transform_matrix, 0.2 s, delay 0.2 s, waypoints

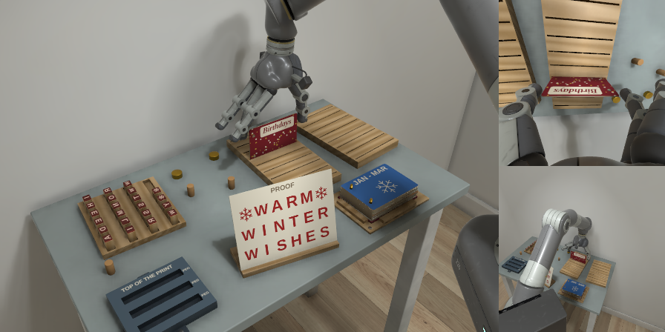R 444 -499 96, 7 5 -100, 81 57 9, 146, tips 0 -86 176, 30 124 157, 0 83 178, -30 125 157. Base. Camera 445 464 692, 5 -80 -60, -100 -4 -2
matrix: -0.576 0.815 0.067 0.444 0.818 0.573 0.052 -0.499 0.004 0.085 -0.996 0.096; gripper: 0.146; thumb: 0.000 -0.086 0.176; index: 0.030 0.124 0.157; middle: 0.000 0.083 0.178; ring: -0.030 0.125 0.157
base: 0.000 0.000 0.000

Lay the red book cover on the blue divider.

matrix: -0.569 0.820 0.069 0.444 0.823 0.567 0.050 -0.499 0.002 0.085 -0.996 0.097; gripper: 0.126; thumb: 0.000 -0.073 0.176; middle: 0.000 0.071 0.178; ring: -0.030 0.124 0.158
base: 0.000 0.000 -0.001
